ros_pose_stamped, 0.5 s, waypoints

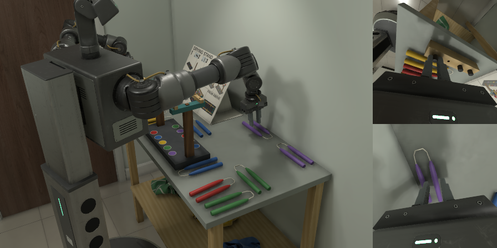R 676 -233 63, 12 -3 -99, -95 29 -12, 28. L 484 405 52, -1 -30 -95, 100 -3 0, 12. Base. Camera -570 -1146 904, 59 65 -48, 72 -69 -4
right_pose: {position: {x: 0.6758, y: -0.2330, z: 0.0632}, orientation: {x: -0.594, y: 0.802, z: -0.048, w: 0.037}}
right_gripper: {position: 0.0279}
left_pose: {position: {x: 0.4838, y: 0.4054, z: 0.0521}, orientation: {x: 0.709, y: 0.689, z: -0.109, w: 0.104}}
left_gripper: {position: 0.0124}
base: {forward: 0.0000, left: 0.0000, turn_left: 0.000}

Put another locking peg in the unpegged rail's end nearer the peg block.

right_pose: {position: {x: 0.6757, y: -0.2333, z: 0.0633}, orientation: {x: -0.594, y: 0.802, z: -0.048, w: 0.037}}
left_pose: {position: {x: 0.4732, y: 0.3766, z: 0.1732}, orientation: {x: 0.755, y: 0.639, z: -0.116, w: 0.094}}
left_gripper: {position: 0.0000}
